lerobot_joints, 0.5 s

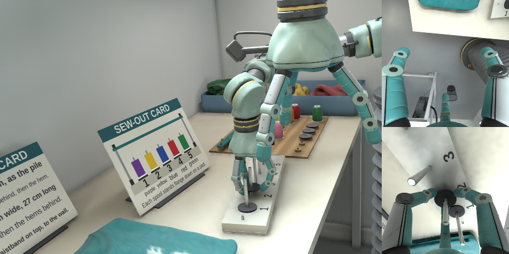R joints 81 23 -89 87 -131 104 113, 537 -95 51, 0 0 -100, -14 99 0, 39, tips 0 -28 146, 24 14 146, -24 13 147. L joints 116 42 -99 74 -120 129 -104, 554 320 321, 0 0 -100, 0 -100 0, 142, tips 0 82 147, 71 -41 147, -71 -41 147. Torso joints 322. Camera 753 822 506, -9 -95 -29, -99 12 -11
{"right_j1.pos": 80.8, "right_j2.pos": 23.2, "right_j3.pos": -89.5, "right_j4.pos": 86.9, "right_j5.pos": -131.1, "right_j6.pos": 104.1, "right_j7.pos": 113.5, "right_grip.pos": 28, "right_thumb_x.pos": 0.0, "right_thumb_y.pos": -27.9, "right_thumb_z.pos": 145.9, "right_index_x.pos": 23.7, "right_index_y.pos": 13.9, "right_index_z.pos": 146.0, "right_middle_x.pos": -24.3, "right_middle_y.pos": 13.4, "right_middle_z.pos": 146.6, "left_j1.pos": 115.9, "left_j2.pos": 41.8, "left_j3.pos": -99.5, "left_j4.pos": 73.7, "left_j5.pos": -120.1, "left_j6.pos": 129.0, "left_j7.pos": -104.1, "left_grip.pos": 100, "left_thumb_x.pos": 0.0, "left_thumb_y.pos": 82.0, "left_thumb_z.pos": 146.6, "left_index_x.pos": 71.1, "left_index_y.pos": -41.0, "left_index_z.pos": 146.5, "left_middle_x.pos": -71.1, "left_middle_y.pos": -41.1, "left_middle_z.pos": 146.5, "t1.pos": 322.4}

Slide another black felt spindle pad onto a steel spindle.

{"right_j1.pos": 79.5, "right_j2.pos": 23.2, "right_j3.pos": -89.6, "right_j4.pos": 86.8, "right_j5.pos": -131.8, "right_j6.pos": 103.0, "right_j7.pos": 113.9, "right_grip.pos": 17, "right_thumb_x.pos": 0.0, "right_thumb_y.pos": -23.6, "right_thumb_z.pos": 144.9, "right_index_x.pos": 18.7, "right_index_y.pos": 10.9, "right_index_z.pos": 145.0, "right_middle_x.pos": -16.3, "right_middle_y.pos": 10.4, "right_middle_z.pos": 143.6, "left_j1.pos": 115.9, "left_j2.pos": 41.8, "left_j3.pos": -99.5, "left_j4.pos": 73.7, "left_j5.pos": -120.1, "left_j6.pos": 129.0, "left_j7.pos": -104.1, "left_grip.pos": 100, "left_thumb_x.pos": 0.0, "left_thumb_y.pos": 82.0, "left_thumb_z.pos": 146.6, "left_index_x.pos": 71.1, "left_index_y.pos": -41.0, "left_index_z.pos": 146.5, "left_middle_x.pos": -71.1, "left_middle_y.pos": -41.1, "left_middle_z.pos": 146.5, "t1.pos": 322.5}
